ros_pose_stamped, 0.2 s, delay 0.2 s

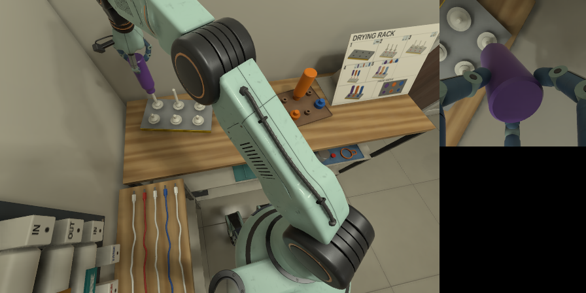R 637 344 1069, 25 13 -96, 97 -7 25, 50, tips 0 -34 146, 29 17 146, -29 16 147. Base. Head -14 64. Camera 33 195 1507, 42 -11 -90, -25 -97 0
pose: {position: {x: 0.6366, y: 0.3445, z: 1.0687}, orientation: {x: 0.716, y: 0.682, z: 0.140, w: 0.039}}
gripper: {position: 0.0504}
thumb: {thumb_x: 0.0000, thumb_y: -0.0338, thumb_z: 0.1463}
index: {index_x: 0.0287, index_y: 0.0165, index_z: 0.1461}
middle: {middle_x: -0.0286, middle_y: 0.0159, middle_z: 0.1466}
base: {forward: 0.0000, left: 0.0000, turn_left: 0.000}
head: {pan: -0.251, tilt: 1.119}

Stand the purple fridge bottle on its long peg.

pose: {position: {x: 0.6365, y: 0.3439, z: 0.9990}, orientation: {x: 0.717, y: 0.683, z: 0.137, w: 0.040}}
gripper: {position: 0.0354}
thumb: {thumb_x: 0.0000, thumb_y: -0.0176, thumb_z: 0.1408}
index: {index_x: 0.0089, index_y: 0.0063, index_z: 0.1381}
middle: {middle_x: -0.0071, middle_y: 0.0039, middle_z: 0.1372}
base: {forward: 0.0001, left: 0.0000, turn_left: 0.000}
